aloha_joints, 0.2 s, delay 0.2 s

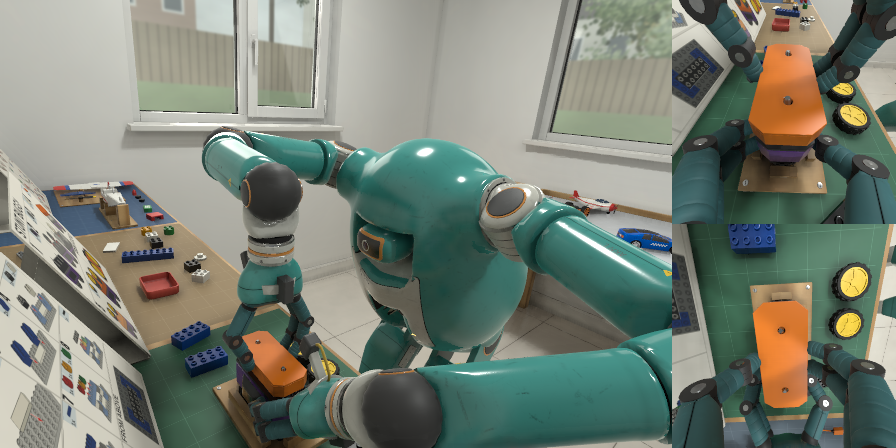R joints 125 23 -79 78 100 -89 -98, 474 108 906, 0 -1 -100, -100 1 0, 47, tips 0 -33 145, 12 31 147, -12 31 147. L joints 73 83 -58 106 -42 49 -165, 475 155 856, 0 -82 -58, -100 1 -1, 45, tips 0 32 145, 12 -30 146, -12 -30 146. Torso joints 388. Base. Camera 710 515 1255, -61 -73 -31, -78 63 6
[1.273, 1.447, -1.011, 1.857, -0.733, 0.849, -2.884, 0.36, 0.000, 0.032, 0.145, 0.012, -0.030, 0.146, -0.012, -0.030, 0.146, 2.183, 0.401, -1.383, 1.355, 1.747, -1.545, -1.716, 0.37, 0.000, -0.033, 0.145, 0.012, 0.031, 0.147, -0.012, 0.031, 0.147, 0.388, 0.000, 0.000, 0.000]

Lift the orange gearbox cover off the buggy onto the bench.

[1.275, 1.447, -1.014, 1.857, -0.740, 0.847, -2.880, 0.24, 0.000, -0.001, 0.133, 0.012, -0.006, 0.138, -0.012, -0.005, 0.138, 2.237, 0.484, -1.353, 1.448, 1.805, -1.588, -1.683, 0.25, 0.000, -0.016, 0.140, 0.012, 0.018, 0.144, -0.012, 0.018, 0.144, 0.386, 0.000, 0.000, 0.000]
